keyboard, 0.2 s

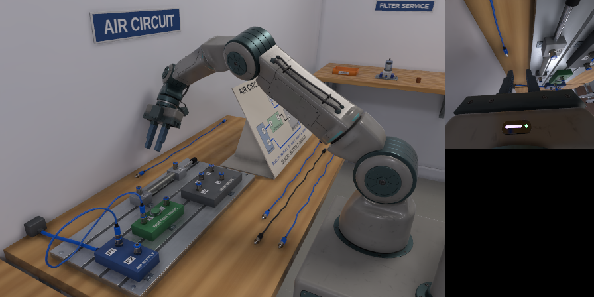R -209 416 947, -29 81 -51, 88 1 -48, 26. Base. Camera 516, 0 41 91, 100 0 0

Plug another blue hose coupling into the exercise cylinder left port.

> f17 w17 k4 e5 j2
